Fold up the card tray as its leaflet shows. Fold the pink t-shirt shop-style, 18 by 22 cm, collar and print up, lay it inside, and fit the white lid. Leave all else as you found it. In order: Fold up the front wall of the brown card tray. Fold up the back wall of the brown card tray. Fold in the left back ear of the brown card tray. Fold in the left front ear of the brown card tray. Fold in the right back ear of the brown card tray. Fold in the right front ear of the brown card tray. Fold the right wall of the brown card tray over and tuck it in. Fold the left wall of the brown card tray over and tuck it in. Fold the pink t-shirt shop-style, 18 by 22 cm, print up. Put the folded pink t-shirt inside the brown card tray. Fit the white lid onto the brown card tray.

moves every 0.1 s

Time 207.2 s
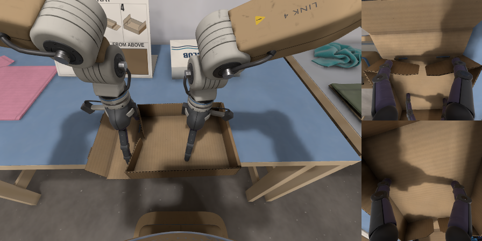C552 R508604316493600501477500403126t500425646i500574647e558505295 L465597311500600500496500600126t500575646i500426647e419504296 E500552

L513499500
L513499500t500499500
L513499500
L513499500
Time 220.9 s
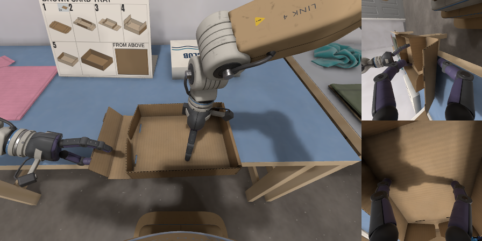C552 R509604316493600501477500403126t500425646i500574646e558506296 L449594294588547503453588499070t500544646i500457647e358539246 E500552

L503501488500500499500t500504500i500496500
L504506490i500497500
L506510493t500502500i500497500
Ri500494502 L509511495
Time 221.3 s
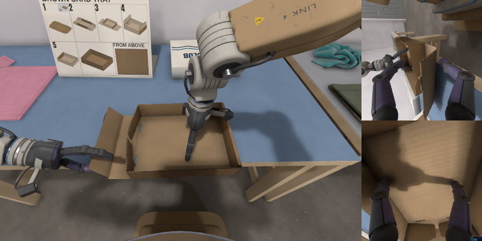C552 R509604316493600501477499403126t500425646i500574647e558506296 L450597290589546503454589498078t500548646i500453647e358540245 E500552

L510508497
L510503499
L509499499
L505499499
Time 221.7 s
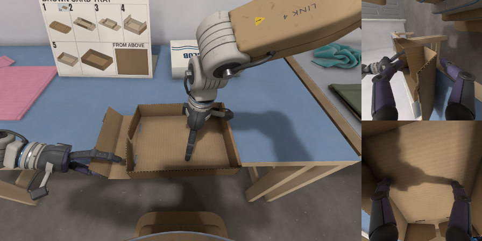C552 R509604316493600501477500403126t500425646i500574647e558506296 L454599289589546503454589499079t500548646i500452647e359540248 E500552

hold
Ri500494502
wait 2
L502498500
L503497500
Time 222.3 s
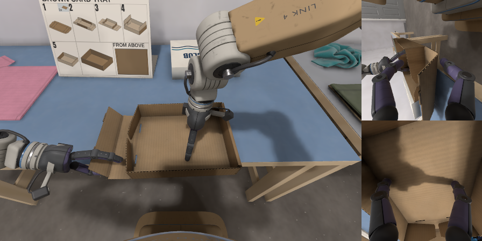C552 R509604316493600501477500403126t500425646i500574647e558506296 L455599289589546503454589498079t500548646i500452647e359541248 E500552

L504495500500500501500
L505495499
L504494499
L503493499
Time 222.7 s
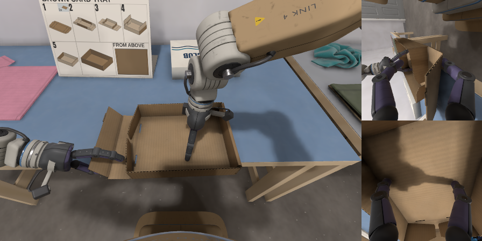C552 R509604316493600501477500403126t500425646i500574647e558506296 L456597289588547503453588498080t500549646i500452647e359540249 E500552

L502493499
L502493500
L502493500500500501500
L502493500
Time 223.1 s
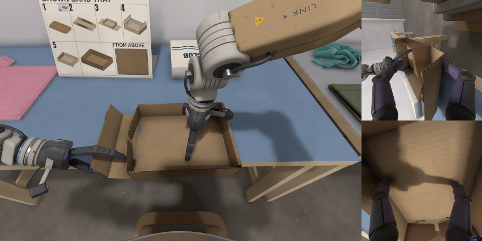C552 R509604316493600501477500403126t500425646i500574647e558506296 L457595289588548503452588498081t500550646i500452647e359540249 E500552

L503493500500500502500t500498500
L503493500
L503493500500500502500t500497500
L503493501500500502500t500496500
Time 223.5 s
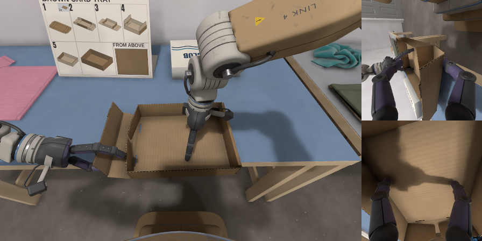C552 R509604316493600501477500403126t500425646i500574647e558506296 L458593290587550503450587498082t500551646i500452647e359539249 E500552

Ri500495501 L504493501500501503500t500495500
L504493502500500503500t500494500
L504494503501500503500
L504494503501500503500t500492500
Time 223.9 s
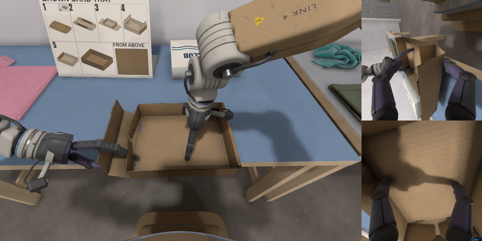C552 R509604316493600501477500403126t500425646i500574646e558506296 L459591291584554503447584498083t500552646i500452647e360538251 E500552

Ri500495502 L505494503500500503500
Ri500495503 L504495503t500491500
L503495502501500502500
Lt500491500
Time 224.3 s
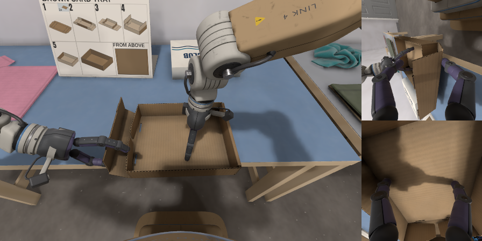C552 R509604316493600501477500403126t500425646i500574647e558506296 L460590292583556503444583498080t500549646i500452647e360537254 E500552

hold
hold
Ri500495502
hold
L502498501
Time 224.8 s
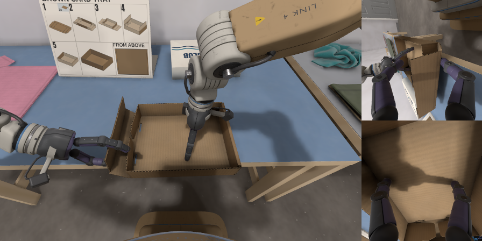C552 R509604316493600501477499403126t500425646i500574647e558506296 L460590292583556503444583498079t500548646i500452647e360536254 E500552

L504497502500500501500e502494506
Rt500509503 L505496504500500503500
L506495506500501504500t500495500
L507495507500501505500
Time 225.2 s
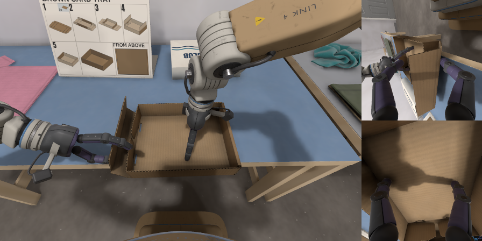C552 R509604316493600501477499403126t500425646i500574647e558506296 L461589294581559503441581498078t500547646i500452647e362534258 E500552

Ri500495501 L507495507500500505500
L507495508500500505500
L508495508501500504500t500496500
Rt500509504i500495502 L508495507501500504500
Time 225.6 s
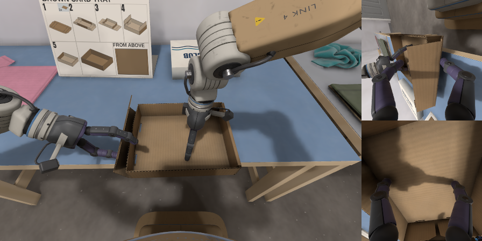C552 R509604316493600501477500403126t500425646i500574646e558506296 L464588297576565502435576498078t500548646i500452647e365531264 E500552

L508496507500500504500
L508496507500500504500
L507496507500500504500
Rt500509503 L508497508501500504500
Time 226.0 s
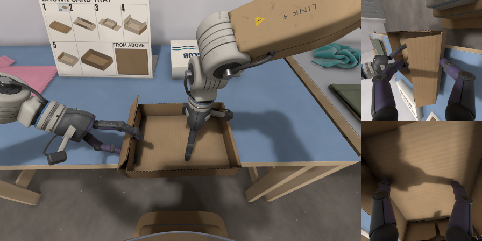C552 R509604316493600502477500403126t500425646i500574646e558506296 L466587300572569502431572497079t500548646i500452647e369528270 E500552

L508497507501500504500t500497500
L508498507500500504500
Rt500508503i500495503 L508498507500500503500
L509499507500500503500
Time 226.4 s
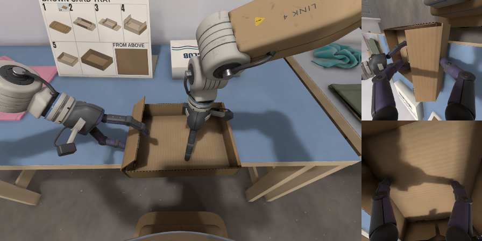C552 R509604316493600502477500403126t500425646i500574646e558506295 L469586303568573501427568497079t500548646i500452647e373525275 E500552

L508499507501499504500
R501507497 L507499506501499504500
L506498504t500497500
Rt500507502 L504499502500500501500
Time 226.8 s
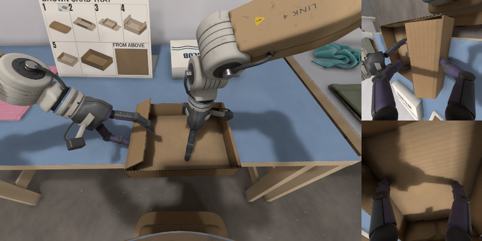C552 R509604316493600501477500403126t500425646i500574647e558506296 L471586305565576502424565497079t500548646i500452647e377523280 E500552

R501506497i500495501
hold
hold
L498499501501500497500
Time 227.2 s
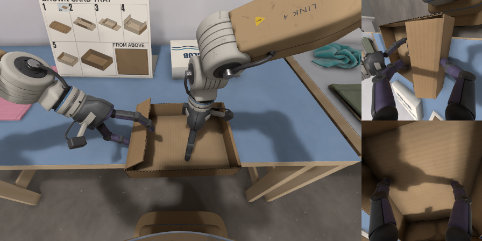C552 R509604316493600501477500403126t500424646i500574647e558506296 L471586305564577502423564497080t500549646i500452647e378522280 E500552

R501506497 L493498503501500495500t500496501
L487499504501500492500
L484499505501500490500
Rt500508503 L483500505501500489500t500498500
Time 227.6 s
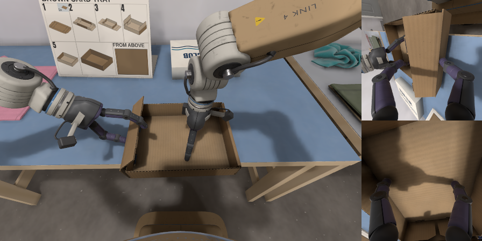C552 R509604316493600501477500403126t500424646i500574646e558506295 L466586307572569503431572498078t500547647i500452647e371527273 E500552

L484500505501500489500t500499500
L483500504501500490500
L482499503500500492500
L482498502500500494500t500500499
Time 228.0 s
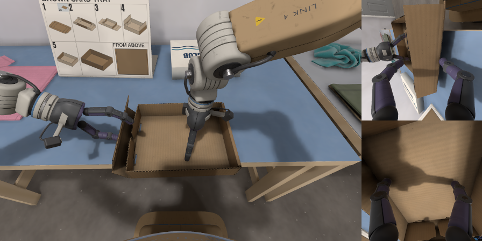C552 R509604316493600501477500403126t500424646i500574646e558506295 L458586310581558503442581498077t500546647i500452647e365533264 E500552

L482498502500500495500t500501500
Rt500509503 L481498501500500496500t500502500
L482498500t500502500
L482498499500501499500
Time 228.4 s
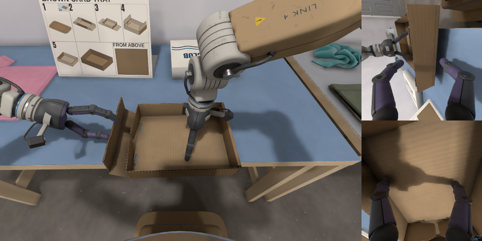C552 R509604316493600501477500403126t500425646i500574646e558506295 L450585310585553504447585498079t500548646i500452647e362534259 E500552

L483498499t500500499i500501500
L488499499500500501500t500495500i500507500
Rt500509504 L492501499t500496500i500504500
L497502499500500502500t500491500i500513499
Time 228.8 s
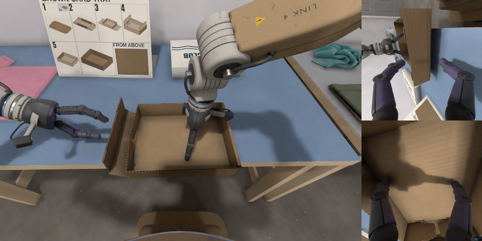C552 R509604316493600501477500403126t500425646i500574646e558506296 L444586310585553504447585499072t500545646i500456647e361535256 E500552

L499503499t500498500i500503500
L499502499500500502500t500497500i500505500
L499502499500500502500t500500501i500501500
Ri500495503 L499502499500500502500t500496500i500506500
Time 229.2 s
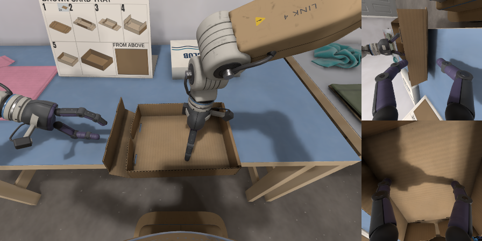C552 R509604316493600501477500403126t500425646i500574646e558506296 L443587310583555504445583499062t500541646i500462647e361535256 E500552

L499503499t500496500i500502500
L499503499500500502500t500493499i500509499
Rt500508503i500495502 L500503499500500503500t500496500i500502500
L502503499500500503500t500494499i500509499
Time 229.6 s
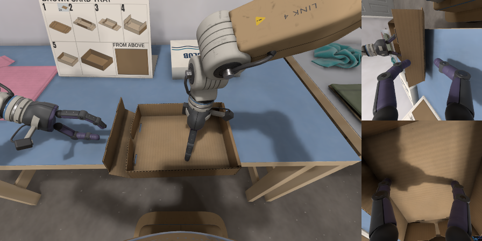C552 R509604316493600501477500403126t500425646i500574647e558506295 L442589310582558503442582498049t500534646i500469646e361534256 E500552

Rt500508502 L503503499500500503500t500497500i500501500
Ri500495501 L503503499500500503500t500496499i500506499
L503503500500500503500t500497501i500500501e501495506
Rt500508503 L503503499500500503500t500496499i500507499
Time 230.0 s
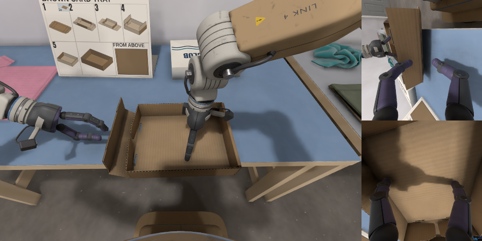C552 R509604316493600501477500403126t500425646i500574647e558506295 L443591310579561503439579498040t500530645i500473646e362533258 E500552

L503503499500500503500t500498501i500500501
L503503499t500496499i500506499
L502501500500500502500t500500501i500498501
L501500499
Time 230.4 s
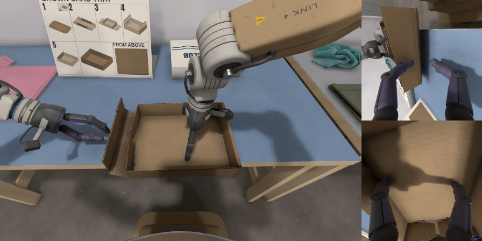C552 R509604316493600501477500403126t500424646i500574646e558506295 L444593310577564503436577498033t500526645i500476646e363533259 E500552

L501499499
hold
hold
L503499499
Rt500509503 L506500500
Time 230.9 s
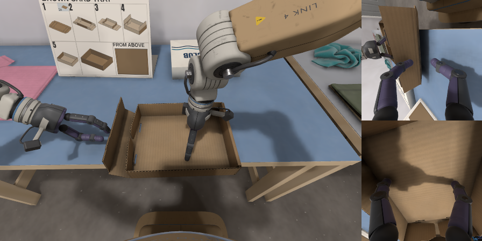C552 R509604316493600501477500403126t500424646i500574646e558506295 L444593310577564503436577498037t500528646i500474647e363533260 E500552

L509501500
L510501500
Ri500495502 L511501499
Rt500509504 L511501499
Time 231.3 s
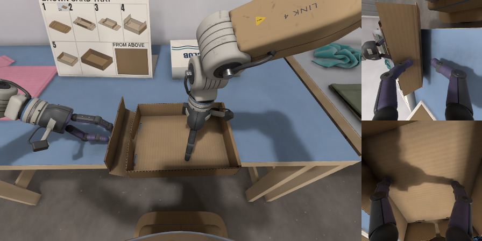C552 R509604316493600501477500403126t500425646i500574646e558506295 L448594310577564503436577498037t500528646i500474647e364533262 E500552

L512500499499500500500i500499500
L512500500
L512500500500500501500
L512500500
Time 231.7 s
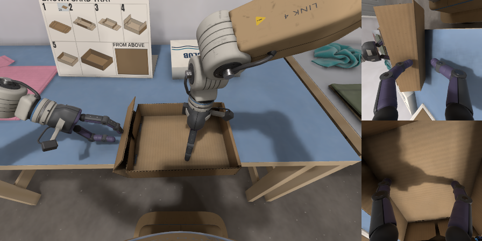C552 R509604316493600501477500403126t500425646i500574646e558506295 L452594311577564502436577498038t500528646i500473647e365533265 E500552

Rt500509503 L512499499500500502500
Ri500495503 L512498499500500503500
L511497499500500505500
Rt500508503 L511496499500500507500
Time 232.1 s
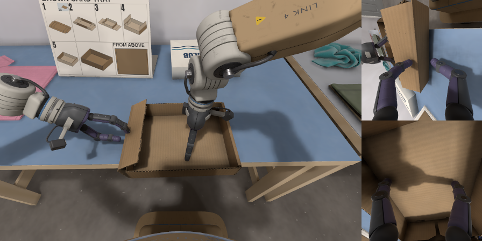C552 R509604316493600501477500403126t500425646i500574647e558505295 L457594311574567502433574498039t500528646i500472647e368532269 E500552

Ri500495502 L511494500500500508500
R501507497 L511494500500500509500i500501500
L510495500500500509500
L510495499500500509500
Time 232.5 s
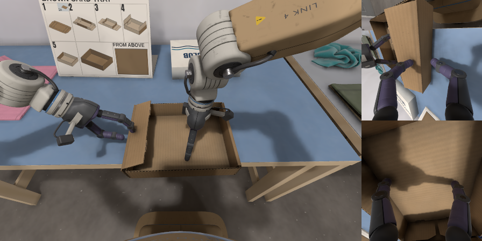C552 R509604316493600501477500403126t500425646i500574647e558506295 L461592311565576502424565497037t500528646i500474646e372527275 E500552

Rt500507502i500495501 L510496499499500509500
L510497499499500509500i500499501
L511497500500500509500i500498501
L511497500500500509500e521484516
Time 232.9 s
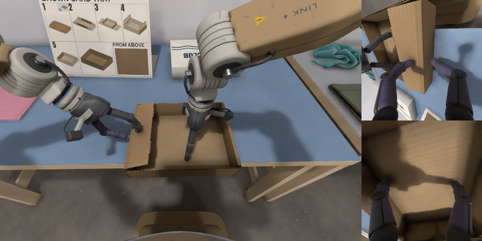C552 R509604316493600501477500403126t500425646i500574646e558506295 L464591311555584502416555497037t500528646i500474646e380521282 E500552

L510499500500500509500e522484515
L510499500500500508500
L508499499500500507500i500498501
Rt500508503 L506499499500500505500
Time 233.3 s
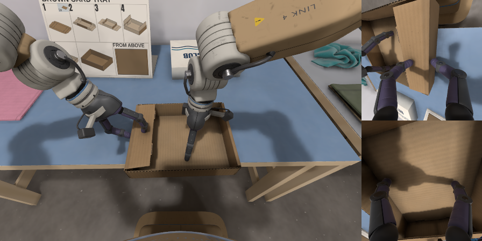C552 R509604316493600501477500403126t500425646i500574646e558506295 L468591311544590501410544497038t500528646i500473647e388516287 E500552

L504499499500500503500
hold
hold
Lt500498499i500499500
hold
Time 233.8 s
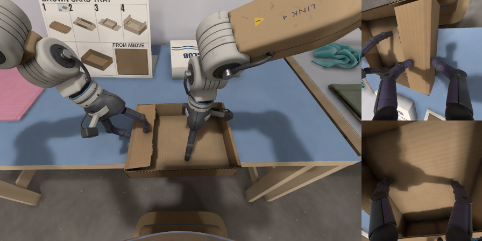C552 R509604316493600501477500403126t500425646i500574646e558506295 L468591311542591501409542497039t500529646i500473647e390515288 E500552

L502500499500500502500
L502501500500500504500
Ri500494503 L503502500500500507500t500497500i500499500
L503503500500500509500
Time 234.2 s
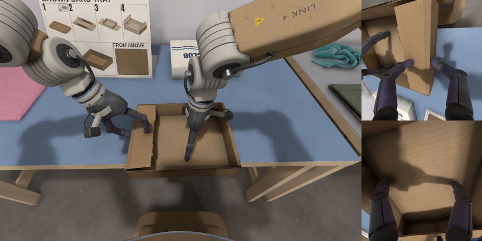C552 R509604316493600501477500403126t500425646i500574646e558506296 L468592311537593501407537497039t500528646i500472647e394513290 E500552

L503503500500500509500
L503503499500500509500i500500499
Rt500509504 L503504499500500510500
L503504499500500510500i500501500
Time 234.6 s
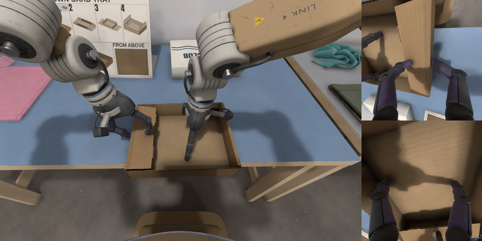C552 R509604316493600501477500403126t500425646i500574647e558506296 L469593311524597501403524497039t500528646i500472646e403510293 E500552

L503504499500500510500
Ri500494502 L503505500500500510500t500496499i500502500
Rt500508503 L503505500500500510500t500493498i500507499
L503505499500499510500i500508499
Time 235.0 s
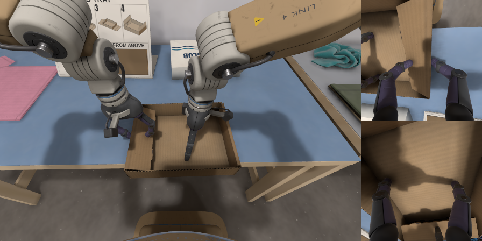C552 R509604316493600501477500403126t500425646i500574647e558506296 L469595311510599501401510497037t500527646i500474645e414507296 E500552

L502506499500499509500i500506499
Ri500494502 L502506500500500510500t500495499i500504499
L503506500500500510500t500496499i500501500
Rt500507502 L503505500500500509500t500498500i500498501
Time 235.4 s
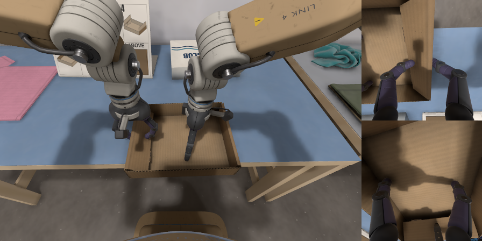C552 R509604316493600501477500403126t500425646i500574647e558506296 L469597311496600500400496496033t500527646i500477645e425506297 E500552

L502504499500500507500e524497499
Ri500494502 L501503499500500506500e520494497
R501506497 Lt500494499i500503500
Li500504500
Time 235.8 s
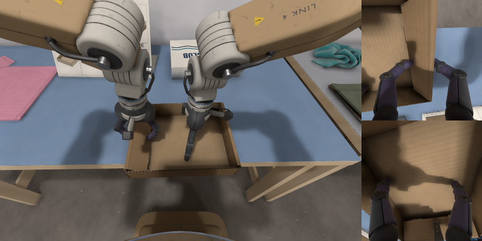C552 R508604316493600501477500403126t500425646i500574647e558506295 L469598311488599500401488496036t500528646i500475645e431504296 E500552

hold
hold
L500501499500500501500i500504499
Rt500508503 L500502499500500502500t500490498i500510498
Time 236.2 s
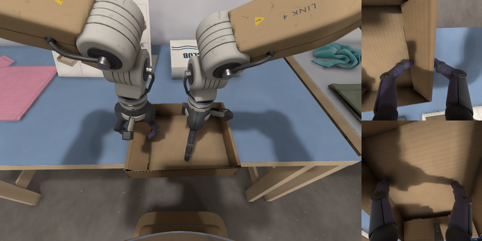C552 R508604316493600501477500403126t500424646i500574647e558506295 L469598311488599500401488496036t500527646i500475646e432504296 E500552

L499503499t500490497i500511497
L499504499499500502500t500488497i500514497
L499504499499500502500t500487497i500515496
L499504499500500502500t500487497i500515496
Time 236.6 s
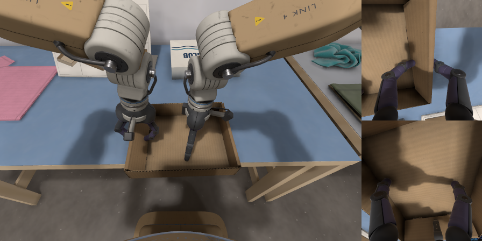C552 R509604316493600501477500403126t500424646i500574646e558506295 L468599311485599499401485496027t500524645i500480645e434505297 E500552

L499503498t500486496i500515495
Ri500495502 L499503498t500485496i500515495
L499503499t500485495i500515494
L499503499t500484495i500515495
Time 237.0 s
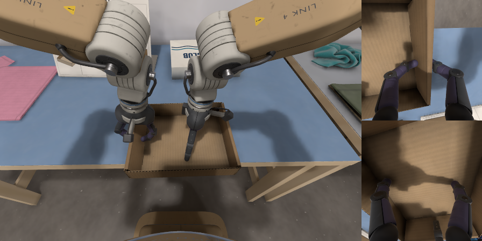C552 R509604316493600501477500403126t500424646i500574646e558506295 L468600311484599500401484496018t500520645i500484644e434505297 E500552

Rt500509503 L499504499500500499500i500516494
R501507498 L498505499500500498500t500483494i500518493
L497506499500500497500t500483493i500519492
L497506499500500497500t500482493i500520491
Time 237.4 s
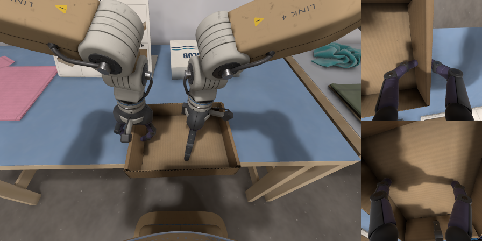C552 R508604316493600501477500403126t500425646i500574646e557506296 L467600311488599500401488496018t500519645i500484644e430506297 E500552

L496507499499500497500t500482493i500522491
L496507498499500497500t500481493i500524490
L496508498500500497500
L496508498500500497500t500481491i500526488
